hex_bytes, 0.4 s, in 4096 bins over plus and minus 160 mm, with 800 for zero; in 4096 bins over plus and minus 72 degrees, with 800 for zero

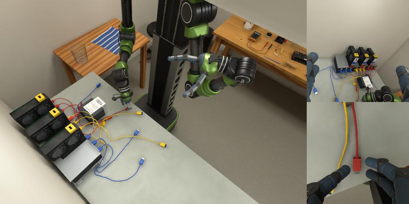R -101 1024 649, -2 100 0, -50 -1 86, 25, tips 0 -21 145, 12 20 146, -12 20 147. L 134 509 461, -91 29 -29, -38 -34 86, 126, tips 0 75 145, 12 -74 147, -12 -74 147. Base. Camera 1934, 6 83 55, 100 -7 0

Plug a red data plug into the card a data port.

7F78068198037DB823CD7800800800800800800800800800800800800800800800000800800800800800800800800800800800800
